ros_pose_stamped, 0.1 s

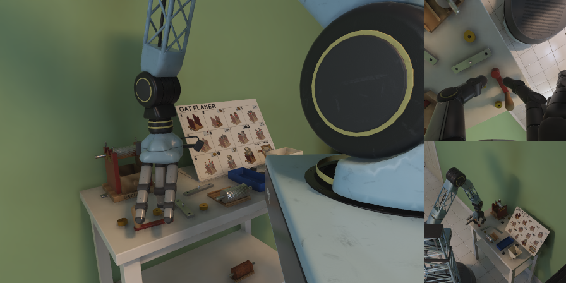R 400 -349 863, -1 0 -100, -4 100 0, 32, tips 0 -29 175, 30 125 157, 0 26 178, -30 125 157. Base. Camera 216 295 1155, 9 -97 -22, -100 -9 -4
pose: {position: {x: 0.3997, y: -0.3489, z: 0.8628}, orientation: {x: 0.020, y: -1.000, z: 0.000, w: 0.003}}
gripper: {position: 0.0320}
thumb: {thumb_x: 0.0000, thumb_y: -0.0290, thumb_z: 0.1755}
index: {index_x: 0.0303, index_y: 0.1248, index_z: 0.1567}
middle: {middle_x: 0.0000, middle_y: 0.0263, middle_z: 0.1778}
ring: {ring_x: -0.0303, ring_y: 0.1247, ring_z: 0.1568}
base: {forward: 0.0000, left: 0.0000, turn_left: 0.000}

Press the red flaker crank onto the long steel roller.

pose: {position: {x: 0.4002, y: -0.3481, z: 0.8467}, orientation: {x: 0.020, y: -1.000, z: 0.000, w: 0.003}}
gripper: {position: 0.0322}
thumb: {thumb_x: 0.0000, thumb_y: -0.0288, thumb_z: 0.1756}
index: {index_x: 0.0303, index_y: 0.1239, index_z: 0.1569}
middle: {middle_x: 0.0000, middle_y: 0.0267, middle_z: 0.1774}
ring: {ring_x: -0.0303, ring_y: 0.1239, ring_z: 0.1567}
